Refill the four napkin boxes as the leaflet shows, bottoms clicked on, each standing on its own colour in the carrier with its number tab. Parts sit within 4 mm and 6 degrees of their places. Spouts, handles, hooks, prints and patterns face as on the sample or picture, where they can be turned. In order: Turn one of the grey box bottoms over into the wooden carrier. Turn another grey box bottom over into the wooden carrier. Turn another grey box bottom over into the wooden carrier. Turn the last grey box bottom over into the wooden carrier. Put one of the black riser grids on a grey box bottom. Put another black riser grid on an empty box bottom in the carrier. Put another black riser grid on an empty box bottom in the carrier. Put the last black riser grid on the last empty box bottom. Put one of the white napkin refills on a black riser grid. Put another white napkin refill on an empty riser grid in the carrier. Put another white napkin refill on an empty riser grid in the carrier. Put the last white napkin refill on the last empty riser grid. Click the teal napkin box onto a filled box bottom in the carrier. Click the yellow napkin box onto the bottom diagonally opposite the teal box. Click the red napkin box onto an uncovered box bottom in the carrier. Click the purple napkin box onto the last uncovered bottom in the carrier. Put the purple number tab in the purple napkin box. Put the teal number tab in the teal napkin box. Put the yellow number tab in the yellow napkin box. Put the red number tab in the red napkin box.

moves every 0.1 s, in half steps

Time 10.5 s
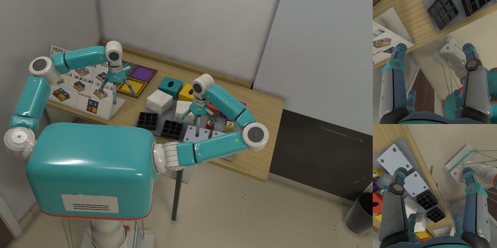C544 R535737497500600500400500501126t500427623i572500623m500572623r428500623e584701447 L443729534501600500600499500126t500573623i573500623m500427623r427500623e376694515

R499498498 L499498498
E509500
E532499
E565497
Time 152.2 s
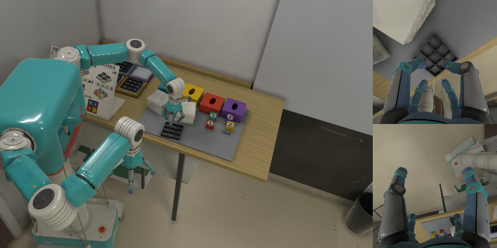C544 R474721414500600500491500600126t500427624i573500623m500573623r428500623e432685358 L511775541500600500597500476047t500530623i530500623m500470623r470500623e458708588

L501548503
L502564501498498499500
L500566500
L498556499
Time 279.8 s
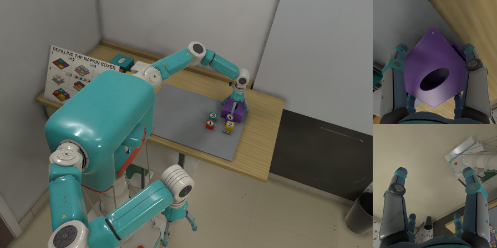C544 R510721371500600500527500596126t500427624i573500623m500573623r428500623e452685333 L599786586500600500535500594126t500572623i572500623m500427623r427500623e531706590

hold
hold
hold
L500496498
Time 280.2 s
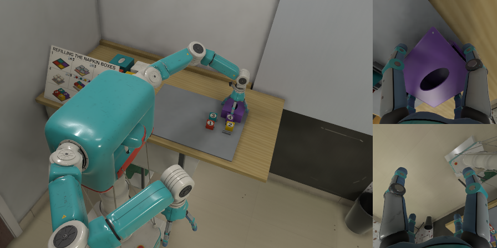C544 R510721371500600500527500596126t500427624i573500623m500573623r428500623e452685333 L599786586500600500535500594126t500572623i572500623m500427623r427500623e531706591

hold
hold
hold
Lt500495500i495500500m500505500r505500500
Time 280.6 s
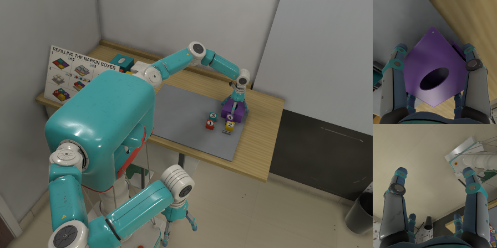C544 R510721371500600500527500596126t500427624i573500623m500573623r428500623e452685333 L599785585500600500535500594126t500572623i572500623m500427623r427500623e531706590

hold
Li496500500
Lt500502500i496500499m500498499r503500499
Li496500499m500498500r504500499
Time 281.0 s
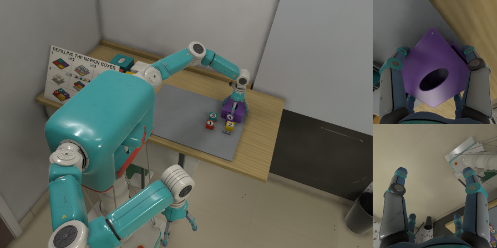C544 R510721371500600500527500596126t500427624i573500623m500573623r428500623e452685333 L599786585500600500535500594126t500570623i566500623m500429623r434500623e531706590

Li496500500r504500500
Lt500498501i498500501m500503501r501500501
Lt500492502i490500502m500512503r509500502
Lt500486503i481500503m500521504r519500503
Lt500483503i475500502m500525504r525500502
L498490500i475500502r525500502
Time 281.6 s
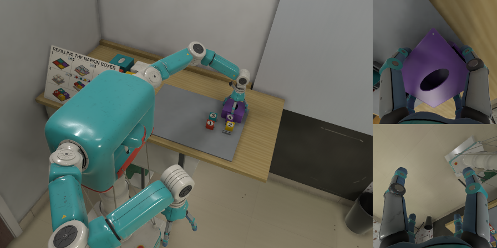C544 R510721371500600500527500596126t500427624i573500623m500573623r428500623e452685333 L599785585501600500535500594122t500568624i563500623m500432624r436500624e531706590

L498482500
L500462502
L500436502
L496422504500504500500
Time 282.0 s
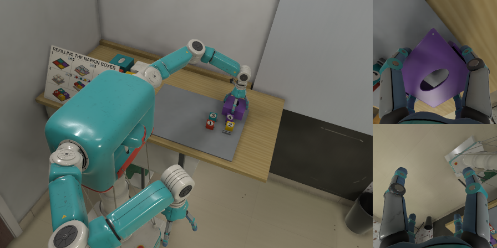C544 R510721371500600500527500596126t500427624i573500623m500573623r428500623e452685333 L599778586501600500535500594122t500568624i563500624m500432624r436500624e530702591

L490424508498514500500
L482442516498530500500
L474466524500546500500
L468486528500556500500
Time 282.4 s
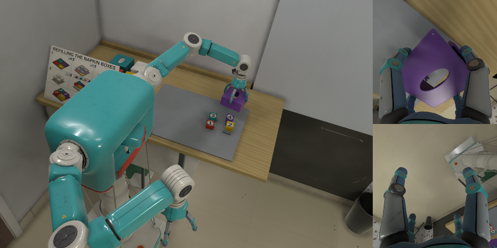C544 R510721371500600500527500596126t500427624i573500623m500573623r428500623e452685333 L596766589501600500555500584122t500568624i563500624m500432624r436500624e525696595

L466494530500562500500
L464496532500564500500
L464496534500564500500
L464498534500564500500
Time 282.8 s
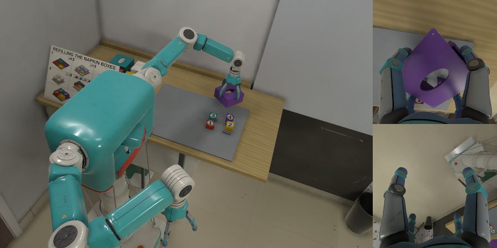C544 R510721371500600500527500596126t500427624i573500623m500573623r428500623e452685333 L588765596501600500587500549122t500568624i563500624m500432624r436500624e519691598

L464498532498564500500
L464498532498564500500
L464496532500564500500
L464496532500564500500
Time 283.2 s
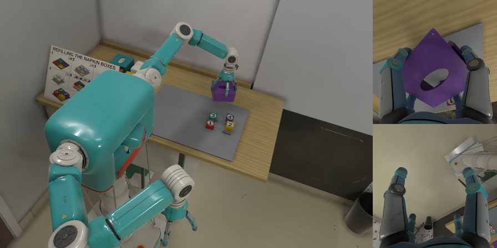C544 R510721371500600500527500596126t500427624i573500623m500573623r428500623e452685333 L581765603500600499600500502122t500568624i563500624m500432624r436500624e513686600

L464498534500564500500
L464498532500566500500
L464498532500566500500
L464496532500564500500
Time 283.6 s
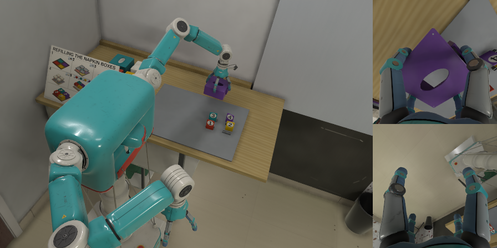C544 R510721371500600500527500596126t500427624i573500623m500573623r428500623e452685333 L573765610500600499589500454122t500568624i563500624m500432624r436500624e508681600

L464496532500564500500
L464498532498566500500
L464498534498566500500
L464496534500564500500
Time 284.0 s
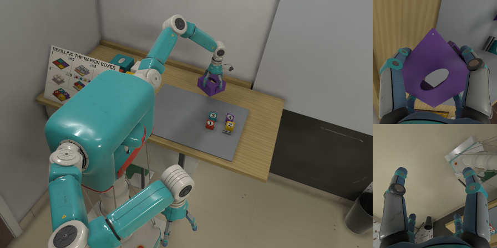C544 R510721371500600500527500596126t500427624i573500623m500573623r428500623e452685333 L565765617500600499556499417122t500568624i563500624m500432624r436500624e504677600

L464496532500564500500e478492504
L464498532500566498500
L466498530498566498500
L464496532498564500500
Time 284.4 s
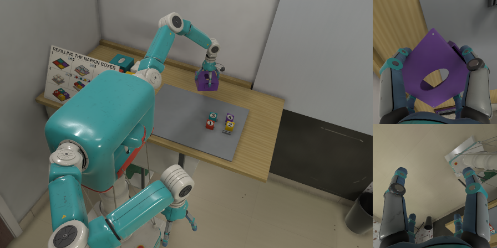C544 R510721371500600500527500596126t500427624i573500623m500573623r428500623e452685333 L557765624500600499510499400122t500568624i563500624m500432624r436500624e500675601

L464496532500564500500
L466498532500564500500
L468498530500562500500
L472498526500550500500
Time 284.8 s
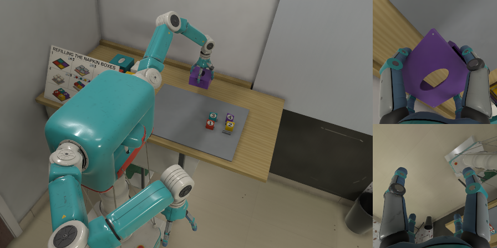C544 R510721371500600500527500596126t500427624i573500623m500573623r428500623e452685333 L550765631500600499462499407122t500568624i563500624m500432624r436500624e496673601

L480496518500536500500
L488496510500522500500
hold
hold
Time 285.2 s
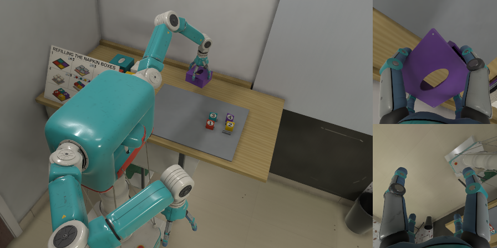C544 R510721371500600500527500596126t500427624i573500623m500573623r428500623e452685333 L547765633500600499446499416122t500568624i563500624m500432624r436500624e495673601

hold
B497500503
B486500511
B472500522
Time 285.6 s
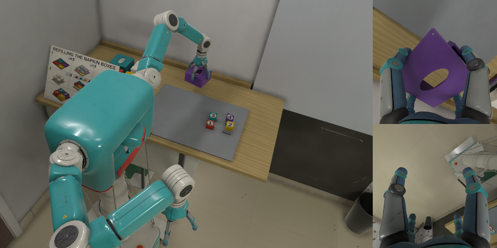C544 R511722372499600501525500597126t500427624i573500623m500573623r428500623e451685334 L543765635499600499448499415122t500568624i563500624m500432624r436500624e491673603

R488492506 L486496508 B460500531
B451500540
R500498502 B445500548
B443501551
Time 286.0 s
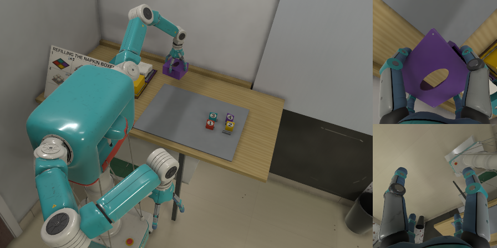C544 R499721386500600500516500599126t500427624i573500623m500573623r428500623e445685343 L506765651500600499456499410122t500568624i563500624m500432624r436500624e458673613

L498496500 B445501552
B451502552
B461502548
B473502541
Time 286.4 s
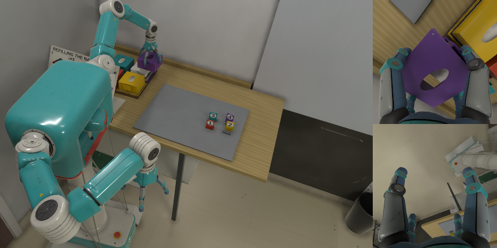C544 R486721400500600500506500600126t500427624i573500623m500573623r428500623e437685351 L468765664500600499465499406122t500568624i563500624m500432624r436500624e425673621

L504498499 B488502530
L505498497
R505500497
L505498497
